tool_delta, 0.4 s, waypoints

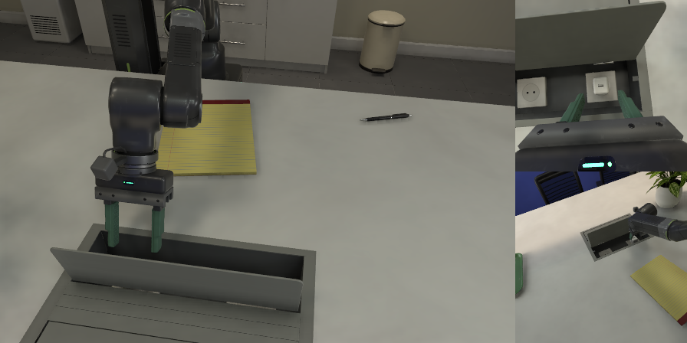R -188 516 439, -6 91 -42, -99 0 14, 62. Camera 1290, 2 64 77, 100 -3 0

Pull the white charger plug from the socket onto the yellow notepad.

R501500518500500500500
